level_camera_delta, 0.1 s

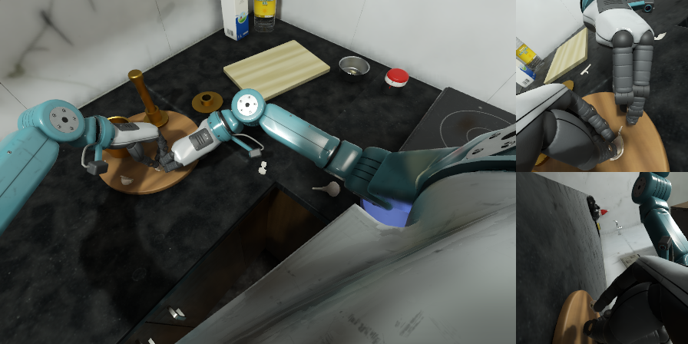R -192 484 328, -62 77 12, -60 -38 -70, 6, tips 15 32 125, 16 62 125, 6 44 74. L -239 492 347, 7 100 -5, -62 1 -78, 0, tips 14 -40 124, 21 -55 124, 4 -54 124. Base. Head -37 57. Camera 532, 0 84 54, 100 0 0

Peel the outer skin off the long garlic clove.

R500500500t500500500i500501500m500500500 L500500500500500500507t500504500i500496500m500496500 B500500500
